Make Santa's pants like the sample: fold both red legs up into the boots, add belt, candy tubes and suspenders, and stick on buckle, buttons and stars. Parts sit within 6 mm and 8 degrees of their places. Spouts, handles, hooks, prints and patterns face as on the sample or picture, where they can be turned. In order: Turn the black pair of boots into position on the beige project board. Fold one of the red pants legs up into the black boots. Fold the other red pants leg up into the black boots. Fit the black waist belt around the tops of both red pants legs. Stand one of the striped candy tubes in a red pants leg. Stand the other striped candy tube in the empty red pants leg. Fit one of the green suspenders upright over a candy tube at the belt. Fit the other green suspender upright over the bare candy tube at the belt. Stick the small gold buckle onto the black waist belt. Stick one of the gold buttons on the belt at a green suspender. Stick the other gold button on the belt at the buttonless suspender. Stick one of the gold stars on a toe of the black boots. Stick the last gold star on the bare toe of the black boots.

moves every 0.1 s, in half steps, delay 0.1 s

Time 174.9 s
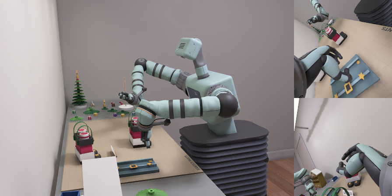C512 R472575627518498402410460485002t515529590i515551592m505537562e491542729 L496609540499600500523500403023t514485590i514436592m505463562e571562517

B498503500
B491511500
B482522500
B474532500
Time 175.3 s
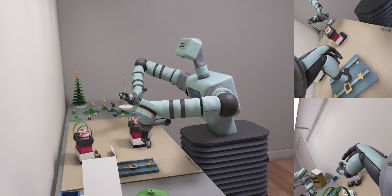C512 R475576624518498402409461485002t515529590i515551592m505537562e496542726 L499609537500600500522500403023t514485590i514436592m505463562e576562513

B468540501
B465545501
B465545501
B467542501
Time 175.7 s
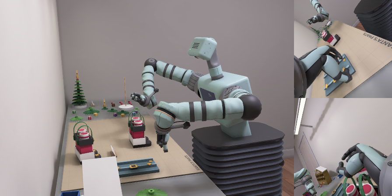C512 R496575607518498402410460484002t515529590i515551592m505537562e514542710 L520609520499600500523501403023t514485590i514436592m505463562e595562498

L498498506500500500500 B471537501
B478528500
B486517500
hold
